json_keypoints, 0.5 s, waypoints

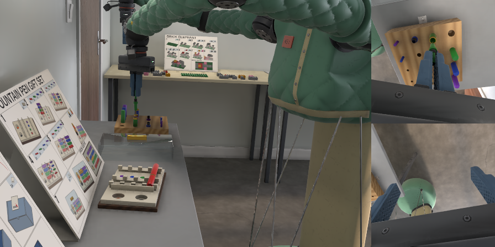R 551 -633 305, 0 0 -100, -34 -94 0, 110. L 652 -183 166, 0 0 -100, 73 -68 0, 5. Camera 1089 1123 422, -42 -87 -25, -91 42 5
{"right": {"points": [550.8, -633.2, 424.7, 573.2, -572.0, 304.8, 528.8, -694.2, 304.6]}, "left": {"points": [651.8, -183.1, 285.6, 660.9, -191.3, 165.5, 642.6, -174.4, 165.6]}}

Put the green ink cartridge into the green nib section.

{"right": {"points": [550.8, -632.9, 424.9, 573.2, -571.7, 305.0, 528.8, -693.9, 304.8]}, "left": {"points": [652.6, -182.4, 257.5, 659.8, -188.9, 137.5, 645.2, -175.4, 137.6]}}
